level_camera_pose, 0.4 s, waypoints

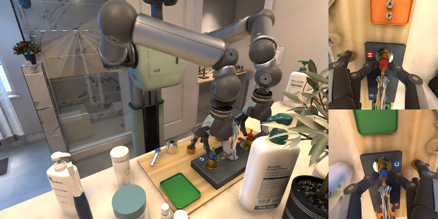R 157 373 459, -2 100 5, -52 -6 85, 20, tips 0 -20 144, 23 78 145, 0 18 146, -23 78 145. L 325 371 565, -3 100 6, 51 7 -86, 20, tips 0 20 145, 23 -78 145, 0 -18 147, -23 -87 141. Base. Camera 467, -1 41 91, 100 1 0
R539593365498600505448494585020t500500500i500500500m500500500r500500500 L581593391497600506551507414020t500500500i500500500m500500500r500500500 B500500500

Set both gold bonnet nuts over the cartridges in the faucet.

R539591365498600505448494585029t500496500i500521488m500505500r500521488 L581590391497600506551507414029t500504500i500477486m500495500r500486489
